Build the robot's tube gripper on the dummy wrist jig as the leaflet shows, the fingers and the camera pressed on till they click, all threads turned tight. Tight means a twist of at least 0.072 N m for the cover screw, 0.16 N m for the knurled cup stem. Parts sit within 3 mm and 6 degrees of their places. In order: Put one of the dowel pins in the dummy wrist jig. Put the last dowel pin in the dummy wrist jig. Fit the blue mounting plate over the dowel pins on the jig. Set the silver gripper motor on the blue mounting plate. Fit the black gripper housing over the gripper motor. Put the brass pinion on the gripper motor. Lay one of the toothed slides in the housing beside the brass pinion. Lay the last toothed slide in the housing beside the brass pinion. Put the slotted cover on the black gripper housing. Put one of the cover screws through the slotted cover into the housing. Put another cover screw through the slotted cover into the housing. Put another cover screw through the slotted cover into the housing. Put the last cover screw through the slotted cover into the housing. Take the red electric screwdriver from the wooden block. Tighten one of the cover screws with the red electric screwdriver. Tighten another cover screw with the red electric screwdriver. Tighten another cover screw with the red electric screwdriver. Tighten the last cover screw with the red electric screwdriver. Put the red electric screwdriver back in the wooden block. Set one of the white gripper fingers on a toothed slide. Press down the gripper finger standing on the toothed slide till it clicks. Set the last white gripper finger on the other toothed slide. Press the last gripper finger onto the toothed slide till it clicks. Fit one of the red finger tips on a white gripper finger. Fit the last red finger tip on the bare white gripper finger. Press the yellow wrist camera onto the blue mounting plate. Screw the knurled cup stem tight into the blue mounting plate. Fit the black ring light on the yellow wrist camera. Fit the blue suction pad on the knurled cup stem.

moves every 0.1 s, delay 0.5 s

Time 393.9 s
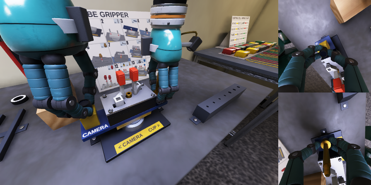C537 R512540303500600500528500404027t500479645i512520646m488525647e584480283 L475531282501600493507507599010t500514645i512487645m488486645e407443279 E500538

R500500500500490500500
hold
R500500500
hold
Rt500505500i500496500m500495500
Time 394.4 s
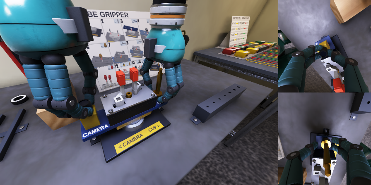C537 R512540303499600500567500426034t500474646i512526647m488525647e584479283 L475532282501600493508507599010t500514645i512487645m488486645e407443279 E500538

Rt500506500i500495500
Rt500506500i500495500m500494500
Rt500506500i500495500m500494500
R500500500500501500500i500495500m500499500
Rt500504499i500497499m500497499
Rt500511495i500491497m500490496
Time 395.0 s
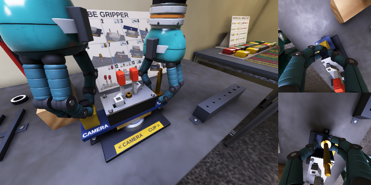C537 R512540303500600500573500432030t500476646i512523647m488523647e584478283 L475532282501600493507507599010t500514645i512487645m488486645e407443279 E500538

R500500500500501500500t500514494i500490496m500488496
R500500500500503500500t500512494m500489496
R500500501500506500500t500514494i500489496m500488496
R500500501500511500500i500488496m500487496
R500499500500517500500t500517493i500486495m500485495
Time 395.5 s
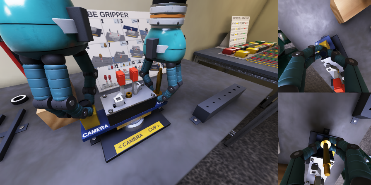C537 R512540303500600500573500431020t500482646i512519647m488519647e584478283 L475532282501600493507507599010t500514645i512487645m488486645e407443279 E500538

R500499500500522500500t500519492i500484495m500483494
R500500501500524500500t500521490i500483494m500481493
R499500500500523500500i500484494m500480492
R498500499500521500500t500520491i500487495
R498500500500518500500t500518492i500489496m500481493e499498500
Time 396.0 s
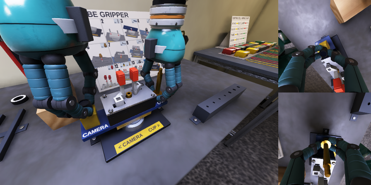C537 R512540303500600500563500422017t500483645i512518646m488518646e584479283 L475532282501600493507507599010t500514645i512487645m488486645e407443280 E500538

R497499499500511501500t500517492i500492496m500481493
R496499499t500516493i500493497m500481493
Rt500515494i500494498m500482494
R496500499500500500500i500495498
Rt500511496i500496499m500487496
